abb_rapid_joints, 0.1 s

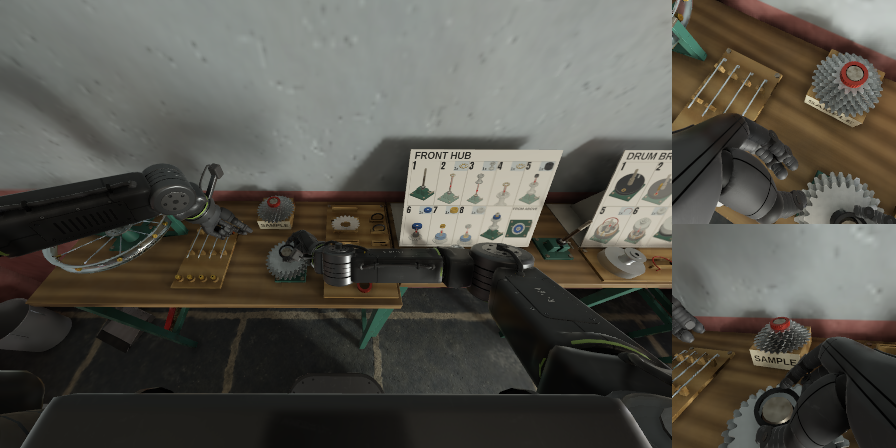R joints 54 21 -92 108 4 -51 126, 444 133 956, 1 74 -67, 100 -1 1, 24, tips 13 14 104, 12 65 105, 6 37 56, -8 34 50, -18 34 45. L joints 95 69 -108 118 79 -60 120, 467 231 1020, -3 -69 -73, -45 -64 62, 18, tips 13 -24 105, 20 -54 105, 6 -55 105, -8 -34 55, -18 -32 50. Torso joints 813. Base. Head 0 52. Camera 129 2 1476, 61 0 -79, 0 -100 0
T_ROB_R: MoveAbsJ [54.1,21.4,-91.5,108.2,3.7,-50.7,125.6], vmax, fine, tool0;
T_ROB_R: g_MoveTo 24.2;
T_ROB_R: Set_thumb [12.5,14.1,104.3];
T_ROB_R: Set_index [12.3,64.9,105.3];
T_ROB_R: Set_middle [5.6,36.9,55.5];
T_ROB_R: Set_ring [-8.3,34.4,50.2];
T_ROB_R: Set_little [-18.0,34.1,45.0];
T_ROB_L: MoveAbsJ [94.8,69.1,-108.4,117.7,79.5,-60.3,119.6], vmax, fine, tool0;
T_ROB_L: g_MoveTo 18.2;
T_ROB_L: Set_thumb [12.6,-23.7,104.6];
T_ROB_L: Set_index [20.5,-54.4,105.4];
T_ROB_L: Set_middle [5.7,-54.7,105.3];
T_ROB_L: Set_ring [-8.3,-33.9,55.3];
T_ROB_L: Set_little [-17.8,-32.5,49.8];
Set_torso [812.9];
Set_base [0.0,0.0,0.0];
Set_head [0.1,51.9];

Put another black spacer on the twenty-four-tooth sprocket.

T_ROB_R: MoveAbsJ [53.1,21.1,-91.6,107.2,2.6,-49.9,125.7], vmax, fine, tool0;
T_ROB_R: g_MoveTo 9.5;
T_ROB_R: Set_thumb [12.7,19.8,103.6];
T_ROB_R: Set_index [13.4,59.0,104.1];
T_ROB_R: Set_middle [5.6,36.9,55.4];
T_ROB_R: Set_ring [-8.4,34.5,50.3];
T_ROB_R: Set_little [-17.7,34.1,44.8];
T_ROB_L: MoveAbsJ [96.9,63.5,-107.9,115.5,76.2,-64.9,111.8], vmax, fine, tool0;
T_ROB_L: g_MoveTo 18.1;
T_ROB_L: Set_thumb [12.7,-23.4,103.9];
T_ROB_L: Set_index [20.4,-54.4,105.4];
T_ROB_L: Set_middle [5.7,-54.5,105.3];
T_ROB_L: Set_little [-17.6,-32.5,49.9];
Set_base [0.0,-0.3,0.0];
